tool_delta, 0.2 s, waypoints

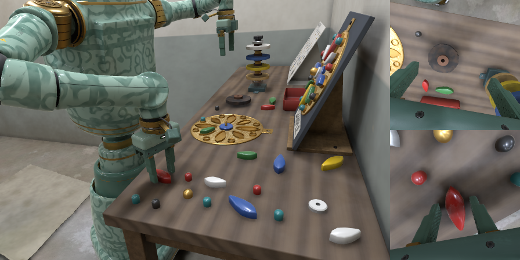R -112 367 576, 0 100 0, -69 0 -72, 46. L 122 167 1165, 1 100 0, 40 0 92, 110. Base. Camera 388, -3 41 91, 100 8 0

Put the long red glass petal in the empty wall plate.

R500500502500500500476 L500500500
